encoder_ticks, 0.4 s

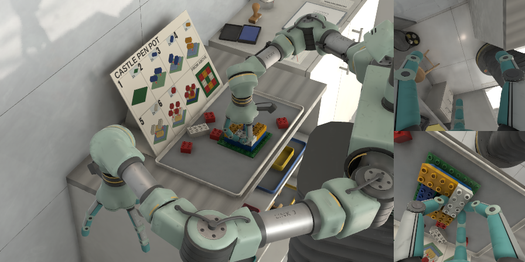R joints 73 51 -88 114 -140 108 132, 431 -267 855, -2 -8 -100, 23 97 -8, 27, tips 0 -32 147, 9 13 143, -11 12 143. L joints 99 47 -87 82 -129 124 -98, 553 329 1057, 0 0 -100, 0 -100 0, 142, tips 0 82 147, 71 -41 147, -71 -41 147. Torso joints 378. Base. Camera 88 1199 2171, 24 -72 -65, -95 -31 0
2875,2630,1048,3348,452,3273,3555,27,0,-32,147,9,13,143,-11,12,143,3174,2583,1055,2980,585,3462,934,142,0,82,147,71,-41,147,-71,-41,147,378,0,0,2048

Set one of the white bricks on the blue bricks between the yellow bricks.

2850,2667,1131,3375,528,3210,3559,53,0,-44,147,29,21,146,-30,20,146,3175,2584,1055,2981,585,3462,934,142,0,82,147,71,-41,147,-71,-41,147,378,0,0,2048
